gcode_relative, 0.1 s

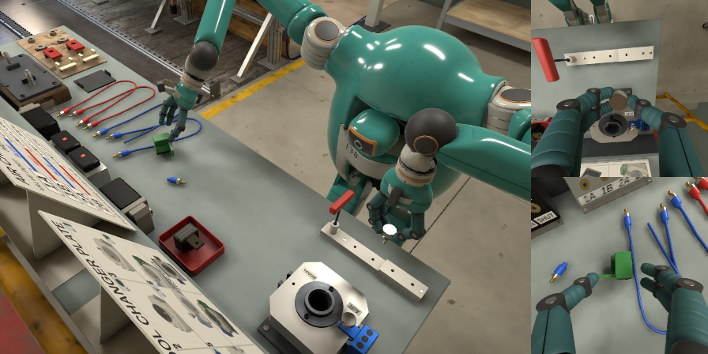R 366 -507 82, 45 -23 -86, -46 -89 0, 59, tips 0 -38 146, 12 37 147, -12 38 147. L 374 158 203, 0 1 -100, 18 98 1, 16, tips 0 18 145, 12 -15 147, -12 -15 146. Base. Camera 890 249 803, -55 -43 -72, -64 77 4

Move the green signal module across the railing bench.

T1 G91 G1 X3.6 Y-3.6 Z-8.1 A0.0 B-0.1 C0.4 S58.9
T2 G91 G1 X0.0 Y0.0 Z0.0 A0.0 B0.0 C0.0 S0.9
